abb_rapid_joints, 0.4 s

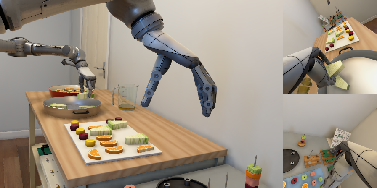R joints -5 95 25 88 -110 82 -139, 502 -663 272, 0 0 -100, 71 -71 0, 104, tips 9 -10 133, 25 112 135, 7 113 135, -11 113 131. L joints 56 72 -53 111 101 -56 -25, 610 256 107, 1 -1 -100, -34 94 -1, 25, tips 14 -22 134, 17 -78 135, 7 -49 68, -11 -47 60. Torso joints 715. Base. Camera 187 -1065 385, 49 85 -19, 87 -49 7
T_ROB_R: MoveAbsJ [-4.9,94.9,25.1,88.4,-110.1,82.4,-138.8], vmax, fine, tool0;
T_ROB_R: g_MoveTo 103.7;
T_ROB_R: Set_thumb [8.8,-10.0,133.1];
T_ROB_R: Set_index [24.9,112.2,134.9];
T_ROB_R: Set_middle [6.5,112.7,135.3];
T_ROB_R: Set_ring [-11.4,113.1,131.3];
T_ROB_L: MoveAbsJ [55.6,72.0,-52.8,111.2,100.8,-55.7,-25.0], vmax, fine, tool0;
T_ROB_L: g_MoveTo 24.8;
T_ROB_L: Set_thumb [14.0,-22.3,133.6];
T_ROB_L: Set_index [16.7,-77.8,135.0];
T_ROB_L: Set_middle [6.8,-48.7,67.5];
T_ROB_L: Set_ring [-10.7,-46.7,60.2];
Set_torso [714.8];
Set_base [0.0,0.0,0.0];

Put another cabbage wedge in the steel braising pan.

T_ROB_R: MoveAbsJ [-4.8,95.0,25.0,88.4,-110.0,82.4,-138.8], vmax, fine, tool0;
T_ROB_L: MoveAbsJ [51.5,77.2,-51.9,104.4,104.3,-53.2,-29.5], vmax, fine, tool0;
T_ROB_L: g_MoveTo 9.3;
T_ROB_L: Set_thumb [13.9,-33.1,131.4];
T_ROB_L: Set_index [17.7,-67.2,133.0];
T_ROB_L: Set_middle [6.8,-48.8,67.4];
T_ROB_L: Set_ring [-10.7,-46.8,60.2];
Set_torso [713.9];
Set_base [-0.1,0.2,0.0];
